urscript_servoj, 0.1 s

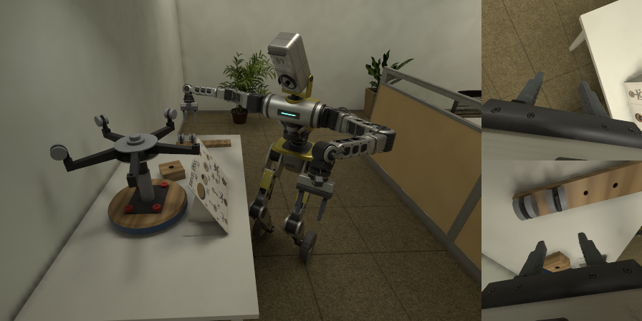R joints 102 124 -91 58 102 -99 -102, 67 -701 183, 30 24 -92, -63 78 0, 56. L joints 100 47 -95 79 85 -78 -146, 590 293 255, 34 1 -94, 2 -100 -1, 62. Torso joints 318. Base. Camera 1269 450 839, -73 -46 -51, -53 85 1
servoj([1.7885, 2.1610, -1.5949, 1.0154, 1.7770, -1.7329, -1.7802]) # right
rq_move(125) # right
servoj([1.7479, 0.8169, -1.6503, 1.3736, 1.4856, -1.3572, -2.5552]) # left
rq_move(112) # left
set_torso([0.318])
set_base([0.000, 0.000, 0.0000])

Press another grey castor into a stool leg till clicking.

servoj([1.8482, 2.1368, -1.7070, 0.8705, 1.7635, -1.6861, -1.9138]) # right
